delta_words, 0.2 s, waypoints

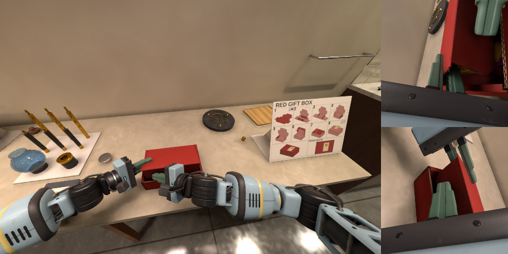R -129 461 232, -81 42 40, -7 -76 65, 0. L -171 458 294, 67 26 70, 5 92 -39, 6. Base. Head 0 42. Camera 569, 0 67 74, 100 0 0

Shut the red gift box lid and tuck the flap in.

R right 2 away 4 tipaway 0 L right 2 down 4 near 4 tipaway 1 cw 1 tipright 1 close 6 B500500500 E499500
